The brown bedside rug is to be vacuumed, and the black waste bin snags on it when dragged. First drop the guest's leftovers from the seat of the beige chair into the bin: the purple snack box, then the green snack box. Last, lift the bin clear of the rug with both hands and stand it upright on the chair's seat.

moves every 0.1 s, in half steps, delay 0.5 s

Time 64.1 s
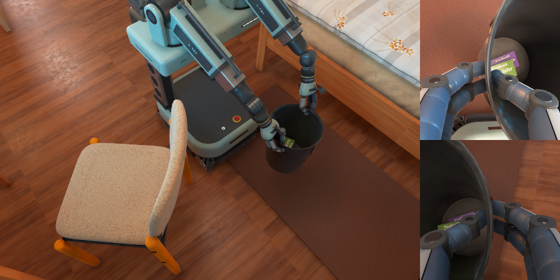C559 R562775408551581472440510420000t500491645i512506646m488505646e515711440 L597775453511589455425477438000t500507645i512492646m488493646e575707495

R456378448500506500500 L464378441498506501500
R453378452500506500500 L463378444498506501500
R452378454500506500500 L462378446500508500500
R449378458500508500500 L460378447500508500500
R448378460500508500500 L457378450500508500500
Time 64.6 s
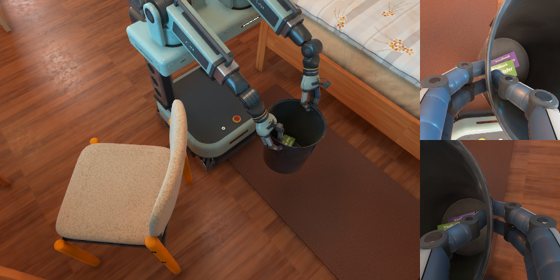C559 R555752398550581470437510423000t500491645i512506646m488505646e509695434 L592752441509589454423477441000t500507645i512492646m488493646e571691487

R445378464500508500500 L456378453498508501500
R440378468500508500500 L453378456498510501500
R438378473499510498500 L452378459498510501500
R435378476499510498500 L449378462501510502500
R434380481500510500500 L448380465501512502500
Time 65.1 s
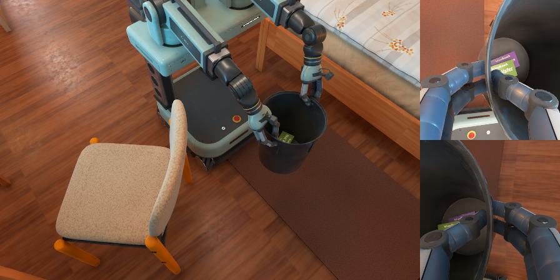C559 R545726387548581468434510426000t500491645i512506646m488505646e501674428 L584726428507589454420478445000t500507645i512492646m488493646e566671478

R431380484500512500500 L446380467498512501500
R428382487500512500500 L443382471498512501500
R427382490500512500500 L442382471498512501500t500479488i500519490
R424384493500512500500 L440382472501514502500
R422386494500514500500 L438384473501514502500
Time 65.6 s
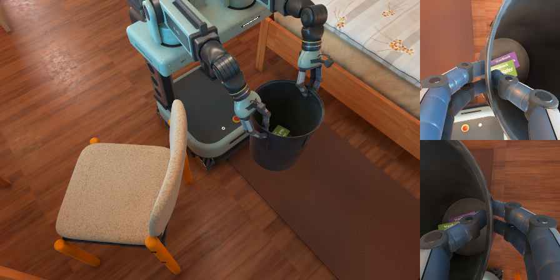C559 R532700380546581464429511431000t500491645i512506646m488505646e492654424 L573700418504589454416478450000t500507645i512492646m488493646e561650469

R419388497500514500500 L437386475500514500500
R418388498500514500500 L433390477498514501500
R416390500500514500500 L429392478498516501500
R413394502500516500500 L427394477501516502500
R408398502500516500500 L422396477501516502500
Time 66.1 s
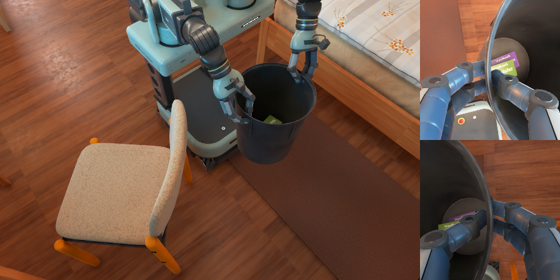C559 R514672377543581460422510438000t500491645i512506646m488505646e480631423 L559672411499589454412477459000t500507645i512492646m488493646e552625460

R403402504500516500500 L418402476500516500500
R398408503501516502500 L411408477498516501500
R392416504501516502500 L405416477498516501500
R386426504500516500500 L398424475501518502500
R380438506500516500500 L392436476501518502500
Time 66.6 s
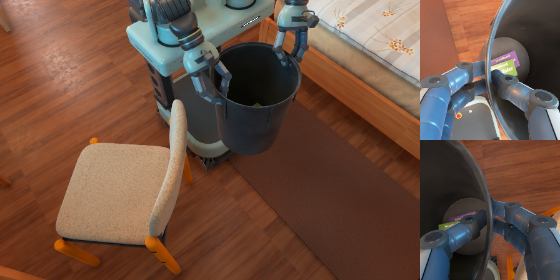C559 R495649377538581455416511447000t500491645i512506646m488505646e467612424 L544649405494589454408477468000t500507645i512492646m488493646e542605454

R374450506500516500500 L387450475500518500500
R372462507500516500500 L382462478498518501500
R367474507500516500500 L377472477498516501500
R366484509501516502500 L376482480499516503500
R366490509501516502500 L374492480499516503500
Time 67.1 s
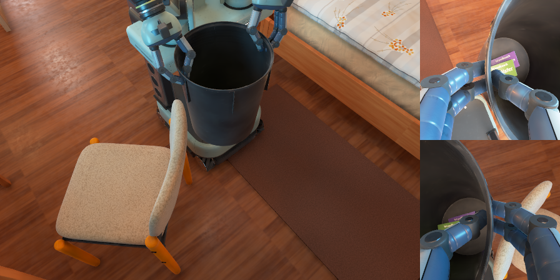C559 R472631377532581451410511458000t500491645i512506646m488505646e451597425 L523630400489589455405477480000t500507645i512492646m488493646e528590446

R367500511501518502500 L374500480501518502500
R368506513500518500500 L374506480500518500500
R368518515500516500500 L375516482500518500500
R370530514500516500500 L376528484499518503500
R377546516501518502500 L382544484499518503500
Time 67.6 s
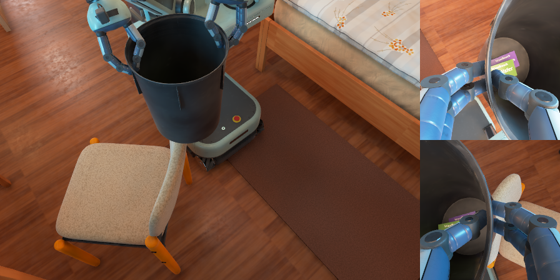C559 R443624378527581448406511469000t500491645i512506646m488505646e430592427 L497624394483589457403477492000t500507645i512492646m488493646e508585440

R386562517501518502500t500521487i500484492 L388562484499518503500
R400580518501518502500 L402580485500518500500
R410596518500518500500 L413594487500518500500
R424608519500518500500 L426604486499516503500
R434614519501516502500 L435612487499516503500
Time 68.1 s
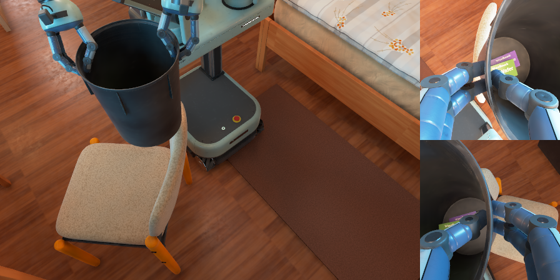C559 R413628381520581445403511480000t500491645i512506646m488505646e410596430 L469628390478589459403477504000t500507645i512492646m488493646e487588434

R445620517501516502500 L446618487499516503500
R453624516501516502500 L451622489500516500500
R457626517500516500500 L455624490500514500500
R462626517500514500500 L460626490500514500500
R463626516500514500500 L461626489499514503500
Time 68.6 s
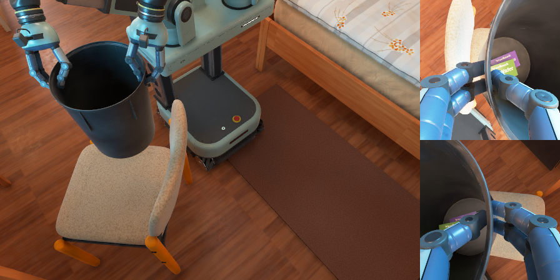C559 R393645384513581443401511492000t500492644i512506646m488505646e399609434 L450645386473589462404478515000t500507645i512492646m488493646e475602430

R468626517501514502500 L465628488499514503500
R472628517501514502500 L468628489500514500500
R474628517501514502500 L470628490500514500500
R476628516500514500500 L472628489500514500500
R478628515500514500500 L474630489498514501500
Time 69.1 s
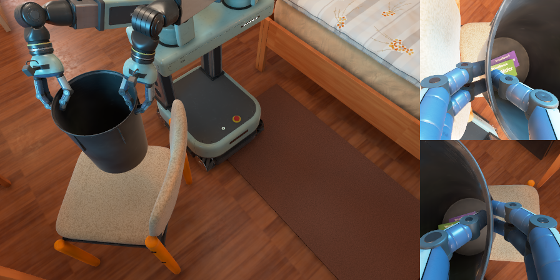C559 R381675387506581442401511505000t500492644i512506646m488505646e394637439 L437675383469589466406477527000t500507645i512492646m488493646e466630426

R482624515500512500500 L477624490499514503500
R484614515501512502500 L479614491501512502500
R488598513503510501500 L484598491500510500500
R491584510500510500500 L486584492500508500500
R495566509500508500500 L490568495500508500500
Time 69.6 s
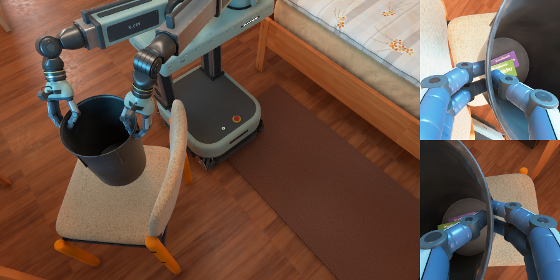C559 R374704391500581441402511515000t500492644i512506646m488505646e393660443 L430704380465589469410477537000t500507645i512492646m488493646e462655421

R496552506500506500500 L492552497
R498536505 L496536500500504500500
R500524504 L497522499
R501510502500502500500 L500512500
L502504499501502502500
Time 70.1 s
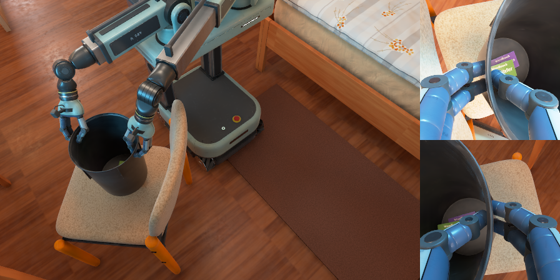C559 R371728393495581442403511523000t500492644i512506646m488505646e393677445 L425727378463588472413477544000t500507645i512492646m488493646e459674418

R503498501
hold
hold
hold
hold
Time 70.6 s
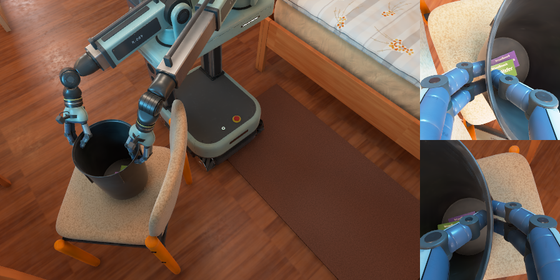C559 R370735394494581442404510525000t500492644i512506646m488505646e393681445 L424735378462589473414477546000t500507645i512492646m488493646e458679417

hold
L503494501
R502494499
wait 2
R503496501
hold
L503498501
R503500501 L503502501
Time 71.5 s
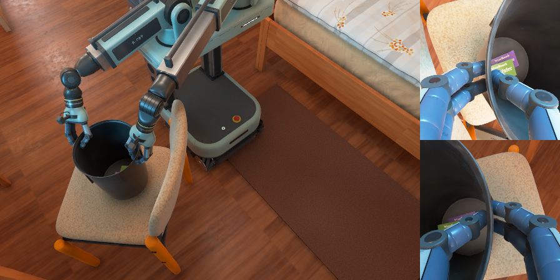C559 R370735394493581442404510526000t500492644i512506646m488505646e393681445 L424735378462588473414477546000t500507645i512492646m488493646e459679417

R501504502 L503506501
R501508502 L501508502
R500508500 L500508500
R502508499 L502508499
R502508499 L503508501
R503508501 L503508501
R503496501 L503496501
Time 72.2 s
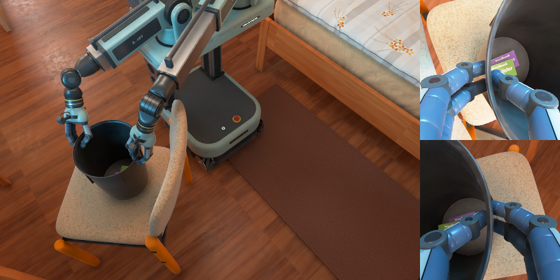C559 R370736394493581442404510525000t500492644i512506646m488505646e394682445 L424736378462588473414477546000t500507645i512492646m488493646e459679417

hold
hold
hold
hold
hold
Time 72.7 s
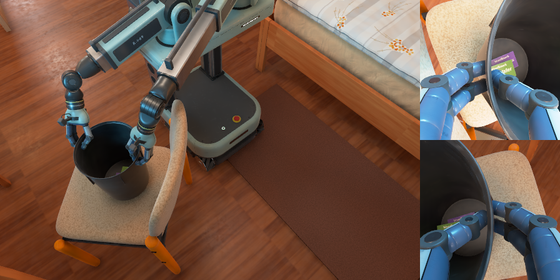C559 R370738394493581442404510526000t500492644i512506646m488505646e393683445 L424737378461588473414477546000t500507645i512492646m488493646e459681417

Rt500520490m500483492 Lt500480489i500518491m500515492
R500498500t500510496i500492497m500492497 L503500501t500490496i500509496m500507497
R501500502t500499500i500501500m500501500 Lt500501500i500499500m500499500
R503498501t500498500i500502500m500502500 L503498501t500502500i500498500m500498500
R503490501t500496500i500504500m500504500 L503492503t500504500i500496500m500496500
R501474502t500488500i500513500m500514500 L506476504t500512499i500488500m500488500
R497454503t500476500i500527499m500522499 L509456507t500522498i500479500m500479500
R496430506t500474500i500530499m500524500 L513432510t500526500i500476501m500473501
R494410507t500481500i500522500m500522500 L513412512t500522500i500479500m500478500
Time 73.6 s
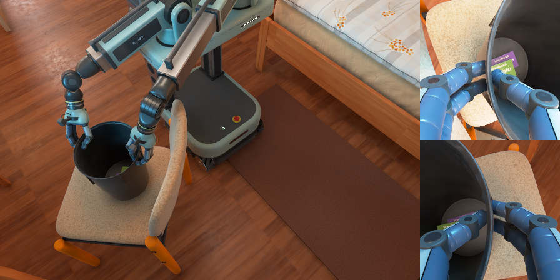C559 R370738394493581442404510526001t500489645i512508647m488507647e393683445 L424737378462588473414477546001t500509646i512490646m488492646e459681417

R493394509t500490500i500511500 L517396515t500512500
R493386509 L519388516
R493394509i500501500 L518394514
R494408507 L516410513m500499500
R497432503 L513432510
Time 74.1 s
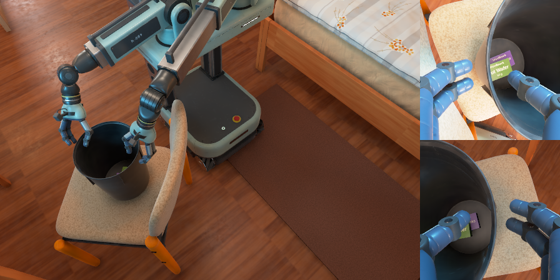C559 R369729394494581442404511525050t500465645i512534646m488529647e393678445 L426729379462588473414477546047t500533645i512469647m488469647e460675418

R499452503 L509454507
R501474502 L506474504
L503488501
hold
hold
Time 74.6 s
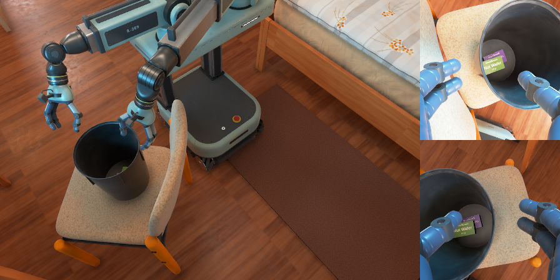C559 R367708396493581442404511526064t500459645i512541646m488540647e392661447 L429708382462588473414477546064t500541645i512459647m488460646e463657421

hold
hold
hold
hold
hold
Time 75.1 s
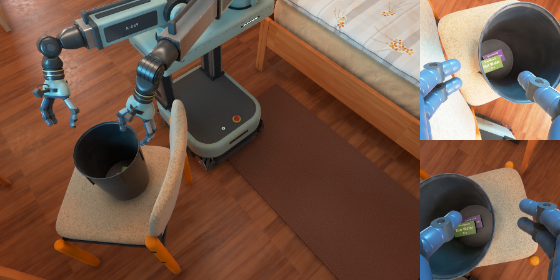C559 R367704396494581442404511525064t500459645i512541646m488540647e391657447 L429703383462588473414477546064t500541645i512459647m488460646e464652422

hold
hold
hold
hold
hold
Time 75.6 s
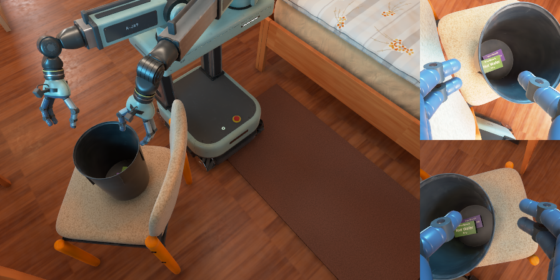C559 R367704396494581442404511525064t500459645i512541646m488540647e391657447 L429703383462588473414477546064t500541645i512459647m488460646e464652422

done
